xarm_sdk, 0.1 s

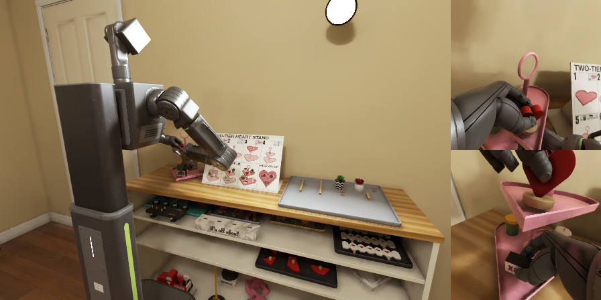R 458 34 48, -5 50 -86, 100 5 -3, 18, tips 12 23 105, 19 53 106, 6 54 105, -9 36 47, -18 35 43. L 472 42 189, 11 -75 -66, -99 -12 -3, 9, tips 13 -26 104, 20 -48 105, 6 -48 105, -9 -36 47, -19 -35 43. Base. Camera -624 -708 463, 90 38 -22, 39 -92 -2
right.set_servo_cartesian([458.0, 33.9, 48.1, -178.0, -30.3, 92.1])
right.set_gripper_position(185)
right.move_thumb(12.5, 23.5, 104.6)
right.move_index(19.4, 53.2, 105.6)
right.move_middle(6.1, 54.1, 105.4)
right.move_ring(-8.7, 36.2, 47.3)
right.move_little(-18.3, 35.1, 43.1)
left.set_servo_cartesian([472.1, 41.7, 188.9, -177.1, -48.9, -85.1])
left.set_gripper_position(100)
left.move_thumb(13.4, -26.2, 104.1)
left.move_index(20.2, -48.2, 105.3)
left.move_middle(5.5, -48.5, 105.3)
left.move_ring(-9.0, -36.0, 46.8)
left.move_little(-18.5, -35.1, 42.9)
base.move(0.0, 0.0, 0.0)

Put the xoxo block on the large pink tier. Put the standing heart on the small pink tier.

right.set_servo_cartesian([457.6, 32.6, 45.6, -178.0, -30.7, 91.6])
right.set_gripper_position(29)
right.move_thumb(14.2, 36.2, 101.4)
right.move_index(19.2, 45.9, 103.4)
right.move_middle(5.7, 49.0, 103.4)
right.move_ring(-8.9, 35.6, 46.8)
right.move_little(-18.0, 35.2, 43.1)
left.set_servo_cartesian([471.9, 41.7, 189.1, -177.1, -48.8, -85.1])
left.set_gripper_position(0)
left.move_thumb(14.8, -38.5, 100.5)
left.move_index(18.5, -41.4, 103.4)
left.move_middle(4.8, -42.8, 102.5)
left.move_ring(-8.7, -35.7, 46.8)
left.move_little(-18.2, -35.1, 43.0)
base.move(0.0, -0.1, 0.0)
